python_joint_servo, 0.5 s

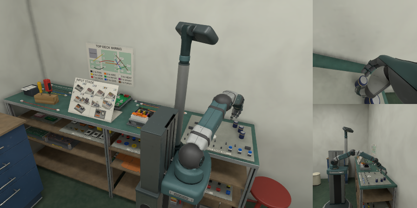R joints -75 56 57 30 16, 234 745 102, -16 7 -99, 47 88 -1, 40, tips 15 19 124, 23 74 125, 6 74 125. Torso joints 608. Base. Camera 157 -717 867, -32 83 -45, 92 38 4
arm.servo_j([-1.309, 0.981, 0.988, 0.516, 0.284])
arm.gripper.move(0.040)
arm.move_thumb(0.015, 0.019, 0.124)
arm.move_index(0.023, 0.074, 0.125)
arm.move_middle(0.006, 0.074, 0.125)
torso.move(0.608)
base.move(0.000, 0.000, 0.000)

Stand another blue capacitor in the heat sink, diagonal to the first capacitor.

arm.servo_j([-1.280, 1.074, 0.866, 0.533, 0.288])
